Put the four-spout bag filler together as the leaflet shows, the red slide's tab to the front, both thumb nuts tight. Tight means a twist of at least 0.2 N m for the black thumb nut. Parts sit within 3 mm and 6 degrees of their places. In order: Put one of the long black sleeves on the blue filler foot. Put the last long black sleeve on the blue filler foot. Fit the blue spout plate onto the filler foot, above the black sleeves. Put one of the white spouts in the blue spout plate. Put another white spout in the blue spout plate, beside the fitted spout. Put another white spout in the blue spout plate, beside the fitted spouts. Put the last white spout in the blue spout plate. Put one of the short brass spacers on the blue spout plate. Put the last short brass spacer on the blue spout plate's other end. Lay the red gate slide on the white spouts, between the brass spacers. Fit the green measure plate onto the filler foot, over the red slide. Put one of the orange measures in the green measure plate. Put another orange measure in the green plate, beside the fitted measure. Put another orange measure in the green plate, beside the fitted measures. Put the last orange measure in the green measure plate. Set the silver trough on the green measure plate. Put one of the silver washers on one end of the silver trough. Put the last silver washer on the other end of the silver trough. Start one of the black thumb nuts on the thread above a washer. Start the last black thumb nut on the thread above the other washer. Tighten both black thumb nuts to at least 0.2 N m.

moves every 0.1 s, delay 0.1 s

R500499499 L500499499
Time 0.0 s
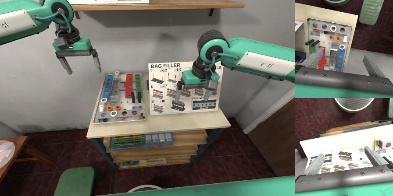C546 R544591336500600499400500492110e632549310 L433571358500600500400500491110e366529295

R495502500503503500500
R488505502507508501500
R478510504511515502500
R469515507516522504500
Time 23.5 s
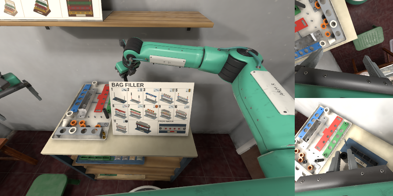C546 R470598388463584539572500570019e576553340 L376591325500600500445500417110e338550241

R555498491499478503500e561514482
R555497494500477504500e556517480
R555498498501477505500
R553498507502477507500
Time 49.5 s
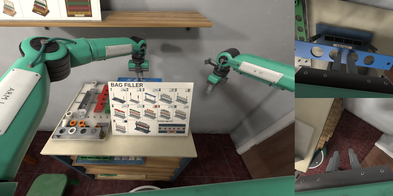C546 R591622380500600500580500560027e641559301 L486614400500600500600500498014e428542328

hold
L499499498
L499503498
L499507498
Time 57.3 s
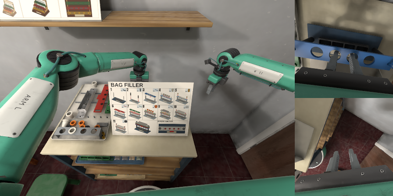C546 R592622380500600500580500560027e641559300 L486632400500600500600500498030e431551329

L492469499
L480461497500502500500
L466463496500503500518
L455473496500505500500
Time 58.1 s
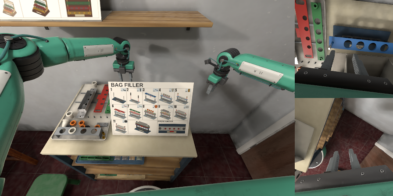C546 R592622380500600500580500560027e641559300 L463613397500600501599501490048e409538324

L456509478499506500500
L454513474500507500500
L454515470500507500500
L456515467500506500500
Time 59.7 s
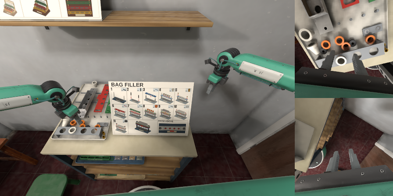C546 R592621380500600500580500560027e641559301 L402637337500600501588500453048e346549271

L493507485499502500500
L498503494
hold
hold
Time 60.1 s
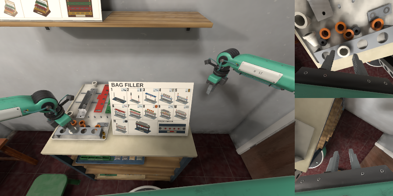C546 R592622380500600500580500560027e641559301 L398640330500600500587500450048e342552263

hold
hold
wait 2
L501500500
hold
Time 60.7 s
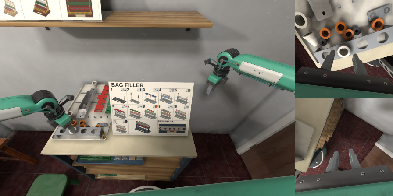C546 R592622380500600500580500560027e641559301 L398640330500600500587500450048e342552263

L500499499
hold
L500500499
L500505500
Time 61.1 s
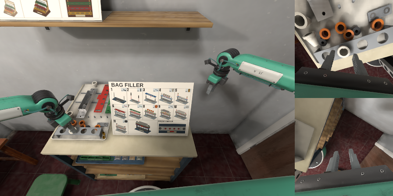C546 R592622380500600500580500560027e641559301 L398640330500600500587500450048e343552264

L500510501
L500511501
L500508500
L500504499
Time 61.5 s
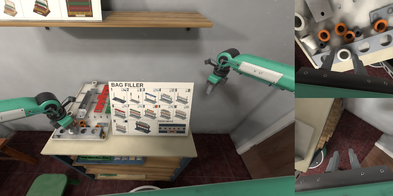C546 R592622380500600500580500560027e641559301 L398644331500600500587500450048e343553265

hold
hold
L500499499501500500460
L500499499501500500460
L500499499500500500460
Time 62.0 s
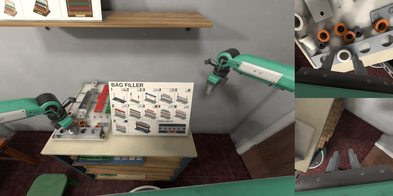C546 R592622380500600500580500560027e641559301 L398645331500600500587500450047e343553265

L500499499500500500490
L500499499500500500490
L500499499500500500490
hold
hold
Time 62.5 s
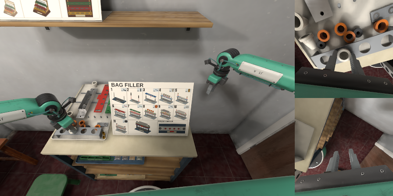C546 R592622380500600500580500560027e641559301 L398645331500600500587500450035e343553265

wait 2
L500487499
L500473499
L501458500e498487492
L501452502e500483495
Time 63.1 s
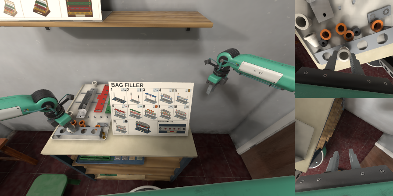C546 R592622380500600500580500560027e641559301 L398638331500600501587500450035e343552263

L502461512e505486508
L504479523
L507500536
L509514546
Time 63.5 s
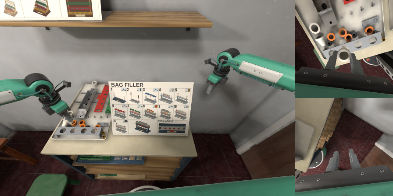C546 R592622380500600500580500560027e641559301 L400624338500600500587500450035e343546265

L514513551
L518503552e530497550
L524493550
L529488548
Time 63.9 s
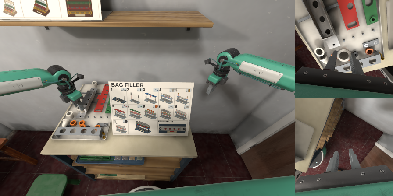C546 R592622380500600500580500560027e641559301 L406628359500600499587499450035e353546284

L534487544
L538487540
L543486535
L547486530e542495534
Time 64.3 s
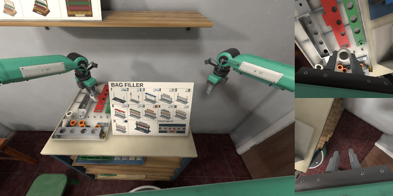C546 R592622380500600500580500560027e641559301 L421623378500600500587500450035e368544301

L550486524501501500500
L551485520
L553486516
L554487514
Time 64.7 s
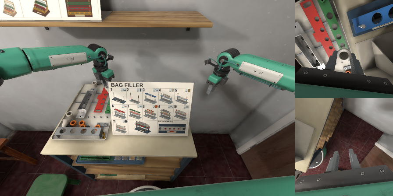C546 R592622380500600500580500560027e641559301 L442617388500600500586500449035e385542314

L554491511
L554494508
L554499507
L555503507e551505515
